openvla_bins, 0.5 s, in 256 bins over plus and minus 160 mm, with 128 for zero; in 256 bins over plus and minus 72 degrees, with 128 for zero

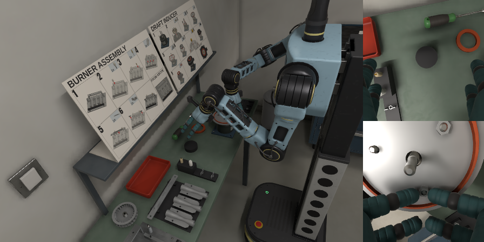R 274 -42 1273, 20 75 63, -30 -57 77, 8, tips 19 -12 109, 19 12 109, -19 9 108, -19 -9 108. L 62 18 1083, -26 51 82, 65 -54 54, 112, tips 19 66 131, 19 -66 131, -19 -66 131, -19 66 132. Base. Camera 876, -13 -78 -62

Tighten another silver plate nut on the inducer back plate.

114 125 135 114 47 64 15 128 128 128 128 127 128 128 129 129 128 127 129 128 128 128 128 128 128 255 128 128 128 128 128 128 128 128 128 128 128 128 128 128 128
